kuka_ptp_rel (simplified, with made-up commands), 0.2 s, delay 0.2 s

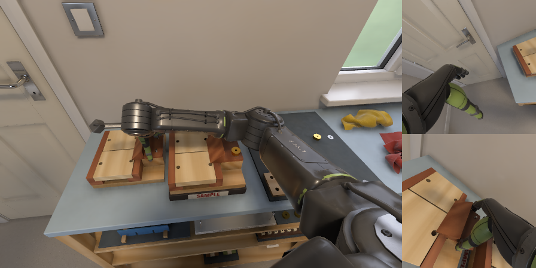R joints 72 22 -74 98 36 -100 84, 547 -77 72, 2 -2 -100, 94 -34 2, 95, tips 15 -8 124, 23 102 125, 6 102 125, -10 43 56, -22 42 51. L joints 109 65 -73 102 83 -92 36, 480 331 317, 0 -1 -100, -100 0 0, 96, tips 15 12 123, 21 -106 124, 4 -106 125, -13 -107 122, -28 -104 102. Torso joints 344. Base. Camera 96 -35 517, 65 -33 -69, -45 -89 0

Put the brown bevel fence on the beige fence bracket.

R: PTP_REL {A1 0.00, A2 0.01, A3 0.00, A4 0.05, A5 -0.01, A6 -0.03, A7 0.03}
R: GRIP(96.0)
R: SET_thumb({thumb_x -0.1, thumb_y -6.8, thumb_z -1.7})
R: SET_index({index_x 0.1, index_y 4.5, index_z -1.6})
R: SET_middle({middle_x 0.1, middle_y 5.3, middle_z -0.1})
L: PTP_REL {A1 0.01, A2 0.03, A3 0.01, A4 0.05, A5 0.01, A6 -0.01, A7 0.02}
